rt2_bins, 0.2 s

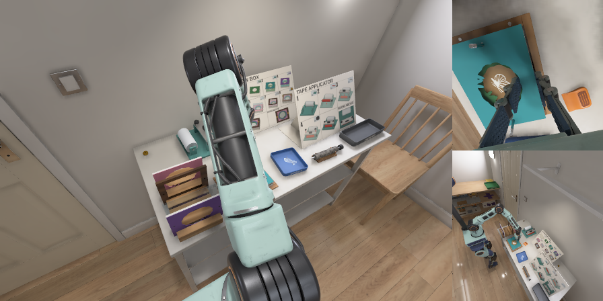R 483 -237 52, 0 1 -100, 100 1 0, 30. Base. Head -29 46. Camera -9 96 767, 61 -33 -72, -48 -88 0

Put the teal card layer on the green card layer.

0 128 128 125 128 128 128 174 128 128 128 128 128
